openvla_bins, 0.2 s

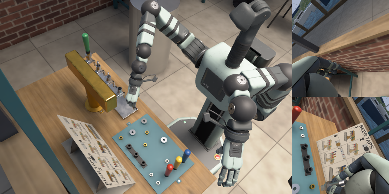R -59 41 1178, -7 58 81, -29 77 -58, 2, tips 13 26 105, 14 43 106, 5 38 52, -9 36 47. L 224 211 722, -7 58 81, 8 -81 59, 81, tips 13 10 103, 18 -89 104, 3 -89 105, -11 -90 102. Base. Camera 1237, 7 -58 -81

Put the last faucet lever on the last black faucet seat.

116 92 128 128 128 128 0 128 128 128 128 128 128 128 128 128 128 128 128 128 128 128 128 128 128 255 128 128 128 128 128 128 128 128 128 128 128 128 128 128 128
